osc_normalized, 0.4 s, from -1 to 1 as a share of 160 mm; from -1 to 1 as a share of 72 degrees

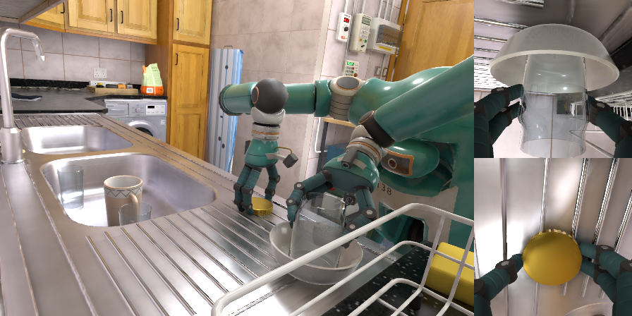R 441 -189 146, 1 0 -100, 99 16 1, 64, tips 0 -43 145, 12 39 146, -12 38 146. L 517 21 206, 81 12 -57, -14 99 0, 66, tips 0 43 146, 12 -40 146, -12 -40 147. Camera 895 253 417, -63 -73 -26, -77 64 9

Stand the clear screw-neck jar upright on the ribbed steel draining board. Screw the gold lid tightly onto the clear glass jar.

[0.018, -0.045, 0.304, 0.001, -0.001, 0.027, 0.22, 0.000, 0.000, 0.000, 0.000, 0.000, 0.000, 0.000, 0.000, 0.000, 0.002, -0.002, 0.154, 0.000, 0.000, 0.000, 0.19, 0.000, 0.000, 0.000, 0.000, 0.000, 0.000, 0.000, 0.000, 0.000]
